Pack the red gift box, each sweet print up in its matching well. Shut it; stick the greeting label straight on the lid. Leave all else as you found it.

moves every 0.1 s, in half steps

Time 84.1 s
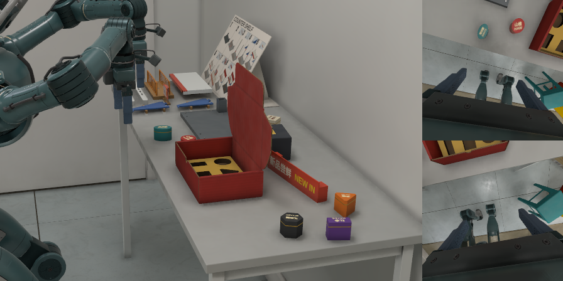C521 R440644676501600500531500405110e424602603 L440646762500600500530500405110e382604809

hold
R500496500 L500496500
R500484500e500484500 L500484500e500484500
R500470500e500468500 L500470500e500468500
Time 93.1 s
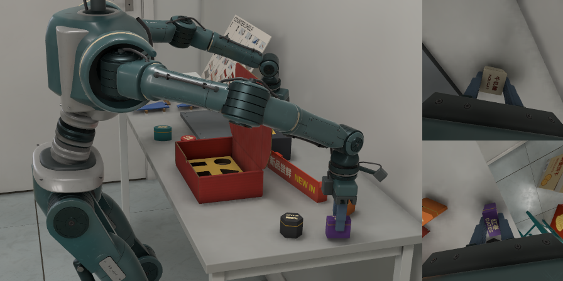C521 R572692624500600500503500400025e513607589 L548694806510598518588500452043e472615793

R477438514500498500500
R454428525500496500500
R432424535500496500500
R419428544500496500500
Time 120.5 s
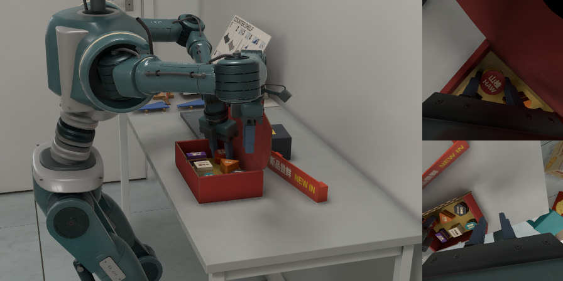C521 R519659657500600500510500400030e508593583 L506694727515598515571500430047e479612786

hold
R505482506500506500496 L500502500498500499509
R511464512500514500500 L500498500
R519444519500524500500 L500480500500500500500
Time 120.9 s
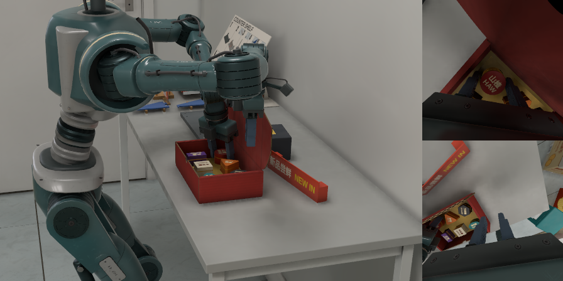C521 R521653659500600500502500400026e509591584 L506693727515598515571500430056e478613786

R526432523500534500500 L500458500
R535428528500544500500 L497430501500504500500
R545428531500550500500 L495406503499510502500
R552432533500554500500e514460542 L487390502499524502500e480432523
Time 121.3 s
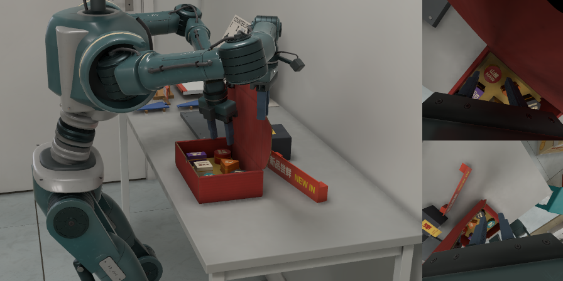C521 R529638665500600500468500405026e511585591 L505676727515598513567500426056e477605789

R557440533500554500500 L480384502497540503470e473426527
R560450529500554500500 L478384504496550505500
R566460529500554500500 L481388507498554506500
R575474528498554499500 L487392508498556506500
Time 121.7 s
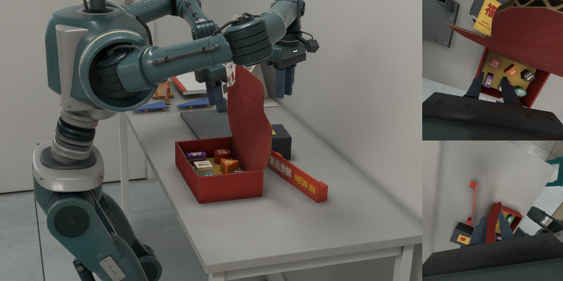C521 R543627672499600500433500426026e514578601 L500651728516599506535500406034e470591795

R581488528501554498500 L494396513498558506500
R583510522501554498500 L502404520498556506500
R588530515500554500500 L511410524500556506500
R583544509498546499500 L523418533502558507500
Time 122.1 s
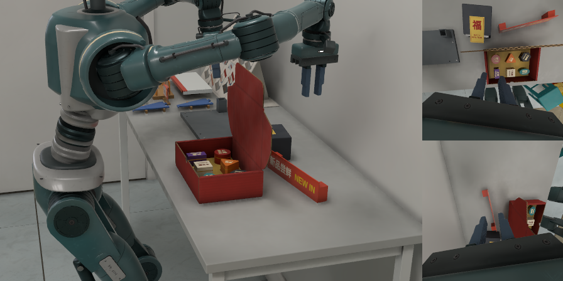C521 R561630677499600500409499459026e519579613 L501630733513599499492500400026e462584800

R572550506499538497500 L536426539502558507500
R551548504501526498500 L549438545502558507500
R531540501501512498500 L558450548503558505500
R515524500501504498500 L570468551503558503500e512496487
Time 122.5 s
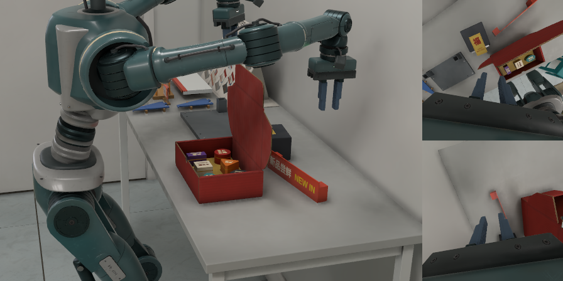C521 R571639678500600500403500474026e521584621 L512617743507600496451499413026e461583800

Re499500502 L576486551503558503500
R500500500500500500500 L581506549505558504500
L587528544505558504500
L590552539506556502500
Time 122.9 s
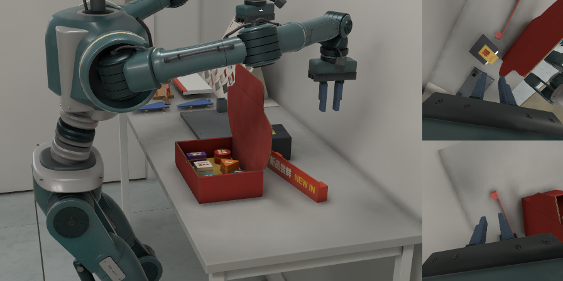C521 R571639678500600500403500474026e521584621 L527618752502600496422499437026e467584795

L592568533506556500500
L584574527506550500500
L573572521504540499500
L554562515504526499500e529518467
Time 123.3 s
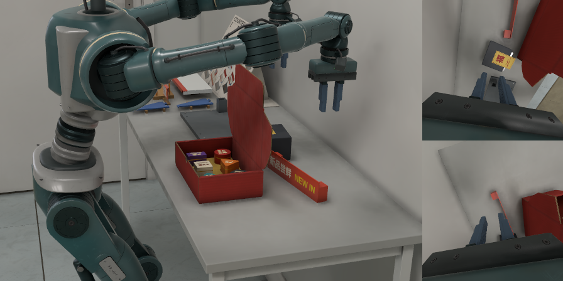C521 R571639678500600500403500474026e521585621 L547634759499600499404499471026e477592787

L533546508503512499500e517512480
L516524503
hold
hold
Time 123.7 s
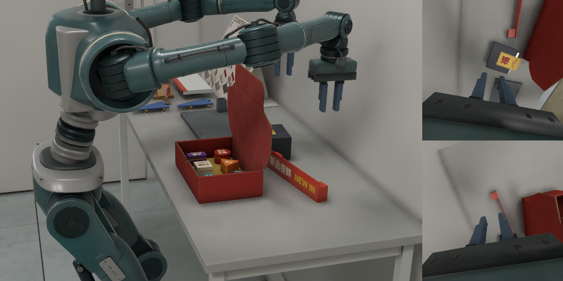C521 R571639678500600500403500474026e521585621 L550639760500600499403500474026e480593784

hold
B496500500
B485501501
R498498499 B470501501
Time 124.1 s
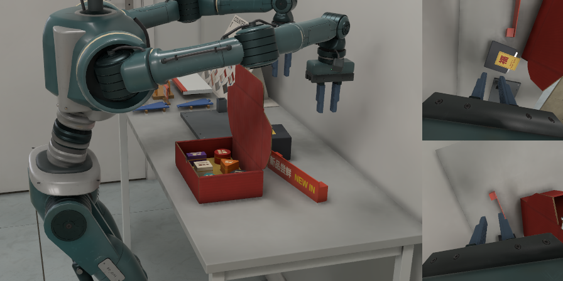C521 R570640678500600500403500474026e519585621 L548639759500600499403499474026e477593784

B457501502
B448501502
B444501503
B444501503
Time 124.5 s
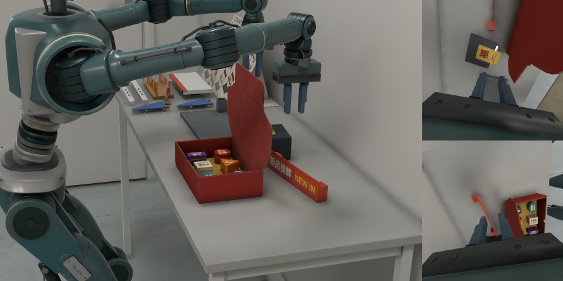C521 R548639674500600500404500474026e499585616 L526639755500600499404500473026e456593779

B449501502
B459501501
B473501501
B489500501
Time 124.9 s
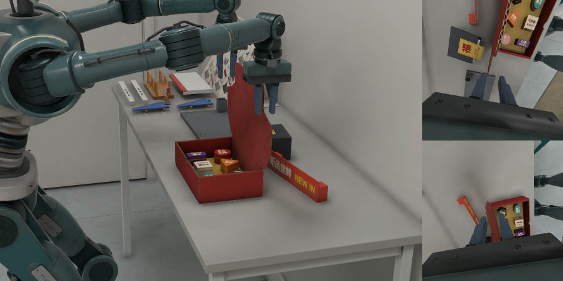C521 R530639670500600500404500473026e481585612 L507638751500600500404500473026e437593775

hold
hold
hold
hold
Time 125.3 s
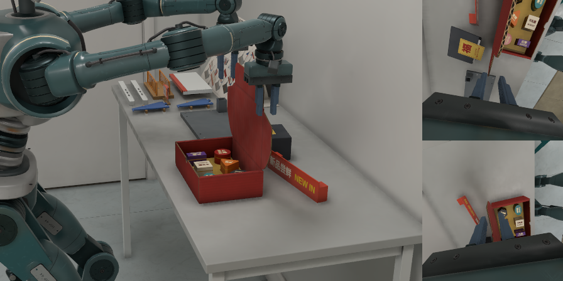C521 R530639670500600500404500473026e481585612 L508639751500600499404500473026e437593775

hold
hold
R506516502 L506514500
R511530504 L511530499500502500500
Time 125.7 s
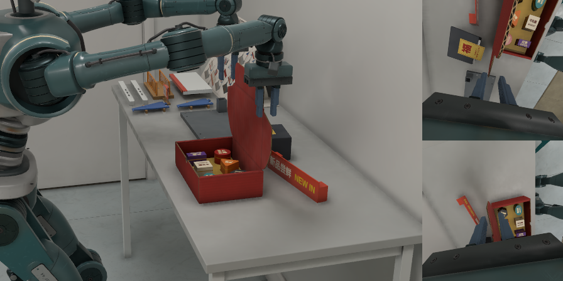C521 R531640670500600500404500473026e481585613 L508640751500600499404500473026e437594775

R514542502501502498500 L513542500502504501500
R512546502 L511546499
R506544500 L505542497
R502536501500500500474 L502534501500500500474
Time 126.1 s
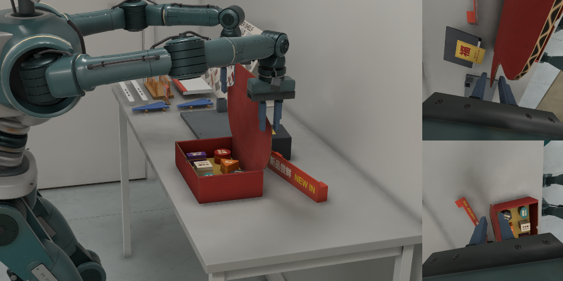C521 R533651671501600500404501474026e482590614 L510650751500600500403500474024e439598773

R500520500 L499520502
hold
hold
hold
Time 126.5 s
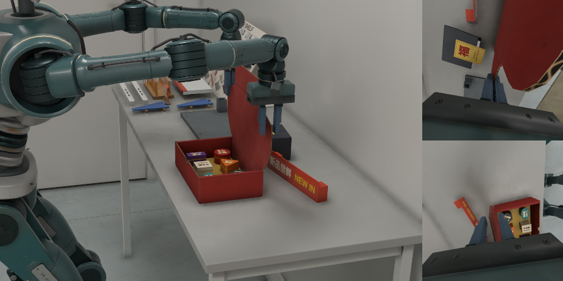C521 R533652670501600500403501474024e482591614 L510652751500600500403500474002e439600773

hold
hold
hold
R500500500
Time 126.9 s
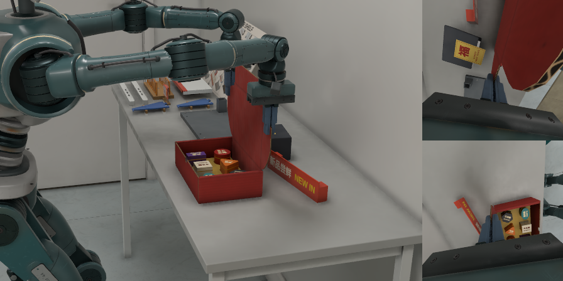C521 R533652670501600500403501474002e482591614 L510652751500600500403500474002e439600774

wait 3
R500500500500502500500
R496500499500508500500 L497498497500494500500
R494500500501516498500 L493498496500484500500
R488500498501526498500 L487498494500472500500
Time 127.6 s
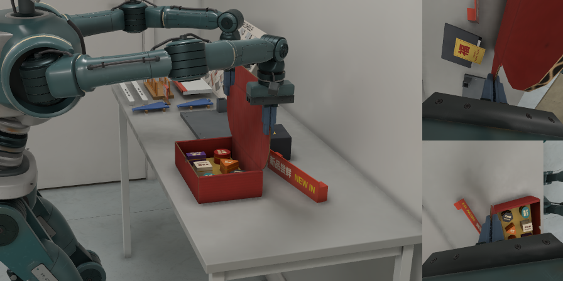C521 R533652670501600500402501478002e482591613 L510652751500600500404500471002e438600774

R484500499501536498500 L483500493498462499500
R479500500501546498500 L480500490499454497500e488496517
R474500502501554498500 L478500485499446497500e486488517
R472502504501558496500 L476500482499442496500e486492517
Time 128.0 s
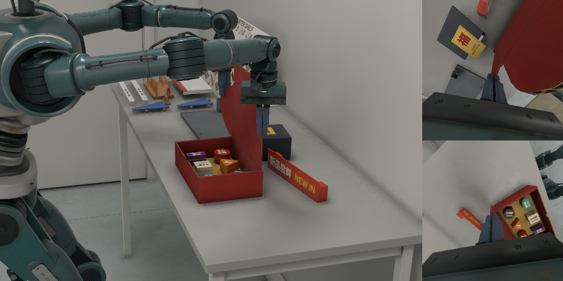C521 R528652670503600501401502512002e482589609 L506652749502600501421502439002e435599778

R471502506504558495500e493482481 L475500480498442493500
R470504507504558495500 L478502476498442493500
R470504509504558493500 L479502474499442491500
R469506511506556494500 L479504472497444489500
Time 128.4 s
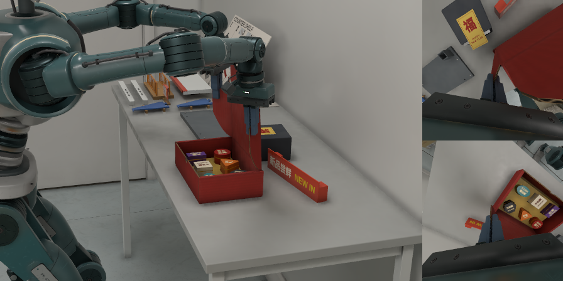C521 R522653671508600503415505553002e480586605 L501652745507600503454505411002e432598782

R470506514507556492500 L481504473495446488500
R472508516509556490500 L482506471496444486500
R474508517509554490500 L484508472495446484500
R474510517512554489500 L486510470493446481500
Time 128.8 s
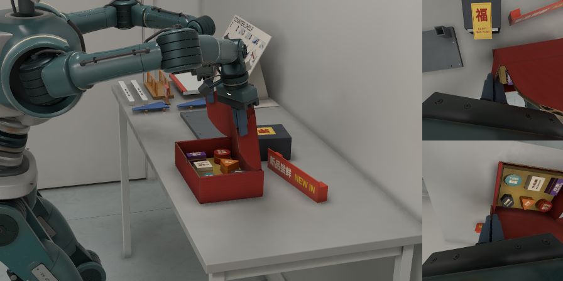C521 R516655674517598505445505583002e479583603 L496654739516599505495506400002e430599784

R474510517514552490500 L488510471493448481500
R474514515515544486500 L486512472493456477500
R474518509515534480500 L482518478496466473500
R470526501512518470500e495490494 L474526483502482467500e482510517
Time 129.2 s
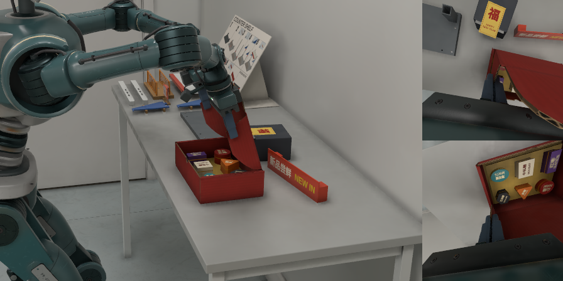C521 R510658677531595509475499597002e478582601 L493657734530595509529500404002e428601786

R468532494510506463500 L468532488508494461500e479512521
R471536493508502461500 L468536490511500459500
R475536494507500464500 L473536492510502463500
R483530495505500472500 L482530492507502471500
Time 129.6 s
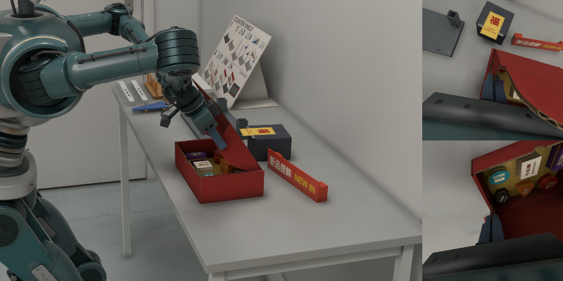C521 R504665675556581516477496597002e479584600 L487664732555582516532498405002e424606789

R488520498504500480500 L485522493505502478500
R494510500
L497504497
L499502497
hold
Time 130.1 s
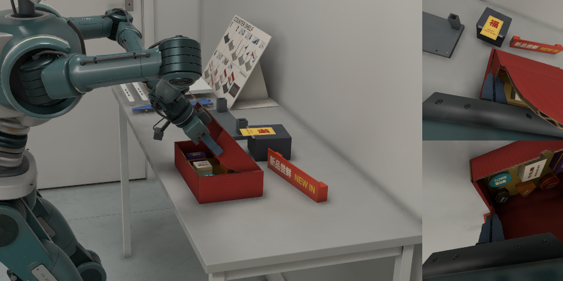C521 R502668675563575519477495597002e480588600 L485667731563576518532497405002e424609789

L499502497501502498514
hold
hold
hold
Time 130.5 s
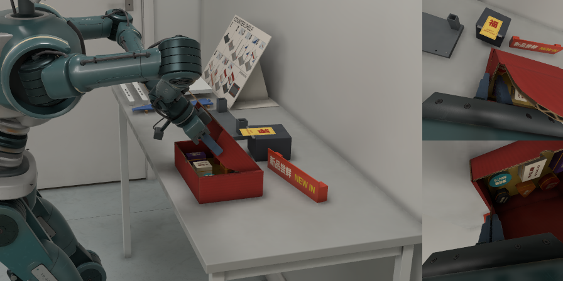C521 R502667675563576519477495597002e480588600 L485667731563575518531497405016e424609789

L500500500
L494492500
L486484498
L483478495
